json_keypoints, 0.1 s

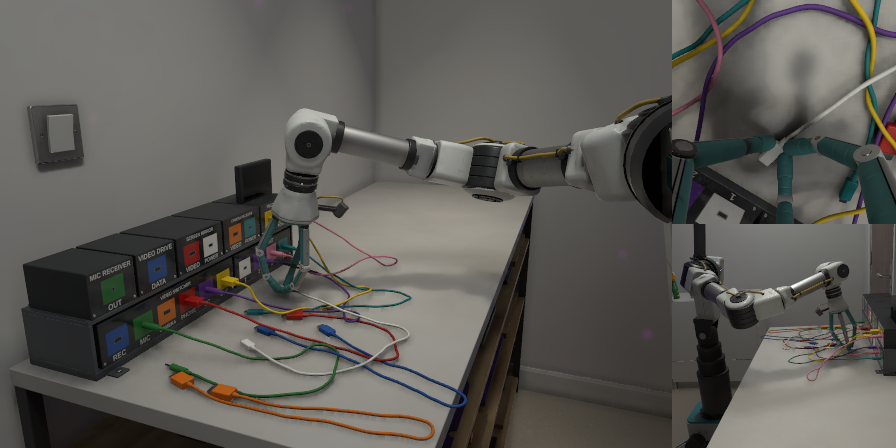R 660 -302 21, 23 -6 -97, -1 100 -6, 6, tips 0 -16 198, 5 3 197, -5 4 198. Base. Camera 199 549 393, 37 -89 -25, -93 -38 -1
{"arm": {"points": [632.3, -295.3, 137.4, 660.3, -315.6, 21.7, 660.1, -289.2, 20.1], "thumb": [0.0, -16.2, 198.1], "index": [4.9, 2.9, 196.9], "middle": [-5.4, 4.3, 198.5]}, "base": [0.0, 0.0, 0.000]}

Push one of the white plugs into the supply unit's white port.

{"arm": {"points": [650.8, -306.7, 158.2, 679.5, -319.2, 41.9, 676.6, -299.4, 40.8], "thumb": [0.0, -10.1, 197.1], "index": [1.2, -2.2, 194.4], "middle": [-0.9, -1.2, 196.4]}, "base": [0.1, 0.1, 0.000]}
